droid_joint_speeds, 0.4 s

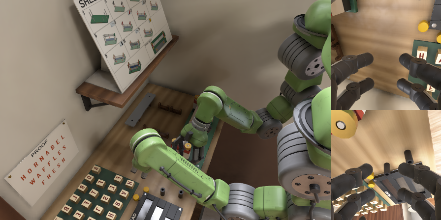R joints -35 -23 41 113 140 138 14, 352 59 953, 18 39 -90, -90 43 0, 31, tips 18 -23 146, 18 23 146, -18 23 146, -18 -23 146. L joints 4 -24 62 89 144 146 37, 471 133 977, 24 -35 -90, 8 94 -34, 31, tips 19 24 146, 18 -23 146, -18 -23 146, -18 23 147. Torso joints 725. Base. Camera 253 525 1678, 25 -66 -71, -93 -37 2

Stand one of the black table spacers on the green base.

[-0.29, 0.22, -0.50, -0.12, 0.64, -0.82, 0.25, 0.76, 0.000, 0.000, 0.000, 0.000, 0.000, 0.000, 0.000, 0.000, 0.000, 0.000, 0.000, 0.000, 0.00, 0.00, 0.00, 0.00, 0.00, 0.00, 0.00, 0.75, 0.000, 0.000, 0.000, 0.000, 0.000, 0.000, 0.000, 0.000, 0.000, 0.000, 0.000, 0.000, 0.000, 0.000, 0.000, 0.000]
